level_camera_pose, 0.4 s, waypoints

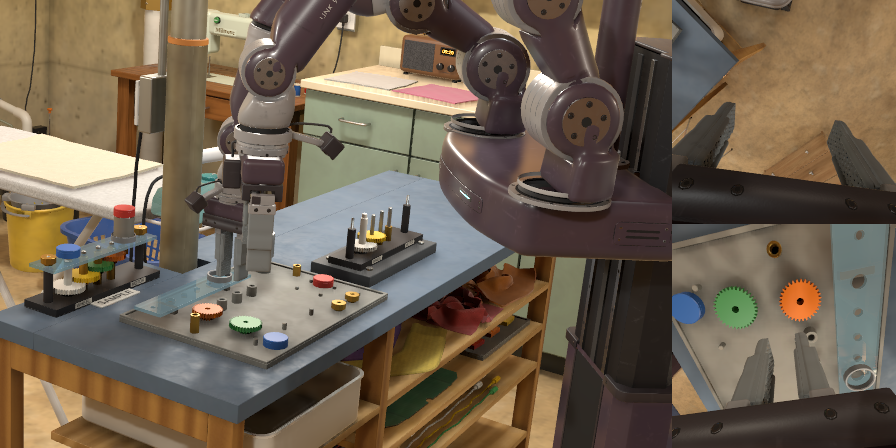R -120 618 1745, 1 100 0, -86 1 51, 24. L -64 437 1323, 0 100 0, 13 0 -99, 94. Base. Camera 712, 2 29 96, 100 -8 0
R470655686501600500414501551024 L484609581500600500513500401094 B500500500

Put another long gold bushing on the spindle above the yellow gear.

R457659668500600500414500551024
